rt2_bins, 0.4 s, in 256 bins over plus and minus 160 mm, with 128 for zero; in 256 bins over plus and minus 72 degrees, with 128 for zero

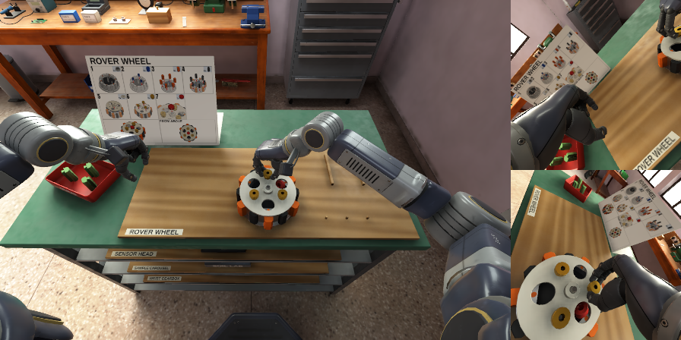R 517 -35 97, 0 -1 -100, 53 85 -1, 18, tips 15 30 124, 23 62 125, 5 64 124, -10 40 59, -21 40 53. L 474 295 174, 0 0 -100, -96 26 0, 23, tips 15 -20 125, 15 -73 126, 7 -44 74, -10 -40 66, -21 -39 60. Base. Head 0 52. Camera 108 1 639, 61 0 -79, 0 -100 0

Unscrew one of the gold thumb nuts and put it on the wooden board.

0 129 128 128 128 128 203 248 128 128 128 128 128 128 128 128 128 127 129 126 128 129 127 128 128 128 128 128 128 193 128 128 128 128 128 128 128 128 128 128 128 128 128 128 128 128 128 128 128 128
